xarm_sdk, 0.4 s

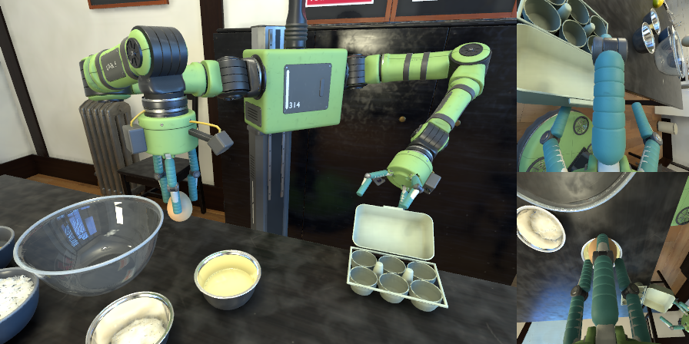R 398 -424 180, 0 0 -100, -96 29 0, 38. L 467 -13 92, 28 -82 -50, 1 -52 85, 102. Camera 842 -472 416, -84 37 -40, 41 91 -1
right.set_servo_cartesian([397.7, -424.1, 180.2, 179.9, 0.2, -106.9])
right.set_gripper_position(315)
left.set_servo_cartesian([466.6, -13.4, 91.6, 120.4, -7.8, 14.0])
left.set_gripper_position(850)

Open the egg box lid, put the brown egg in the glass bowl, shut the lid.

right.set_servo_cartesian([344.4, -521.7, 175.6, 179.9, 0.0, -116.2])
right.set_gripper_position(299)
left.set_servo_cartesian([466.5, -13.2, 92.0, 120.4, -7.9, 14.0])
